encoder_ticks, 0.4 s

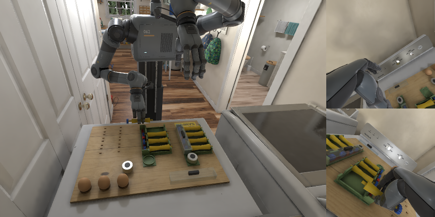R joints -18 31 -39 132 -20 -71 53, 401 -155 1011, 8 0 -100, 99 -10 8, 14, tips 17 31 124, 25 61 125, 6 61 124, -13 42 57. L joints 102 42 -71 79 -106 82 -120, 605 -37 1359, 0 0 -100, -100 0 0, 96, tips 17 13 122, 29 -106 123, 6 -107 125, -18 -107 121. Torso joints 852. Base. Camera 1093 -257 1546, -80 25 -55, 27 96 5
1845,2401,1600,3554,1820,1238,2651,14,17,31,124,25,61,125,6,61,124,-13,42,57,3210,2526,1246,2949,844,2985,681,96,17,13,122,29,-106,123,6,-107,125,-18,-107,121,852,0,0,2048

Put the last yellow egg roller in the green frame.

1968,2291,1522,3439,1822,1148,2666,0,19,47,119,24,51,122,6,53,121,-13,42,57,3211,2526,1246,2951,844,2986,683,96,17,13,122,29,-106,123,6,-107,125,-18,-107,121,852,0,0,2048
